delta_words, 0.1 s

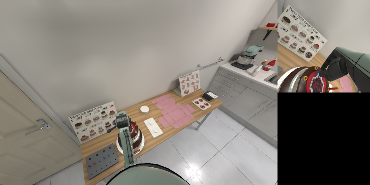R -126 725 430, 13 99 6, -37 -1 93, 0, tips 19 46 149, 22 68 151, 8 52 82, -13 50 73. Base. Head 13 42. Camera 1816, 0 67 74, 100 0 0

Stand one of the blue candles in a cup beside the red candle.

R right 33 down 1 away 24 tipaway 1 ccw 5 tipright 5t500506499i501494498m500500500r500500500 B500500500 E500500
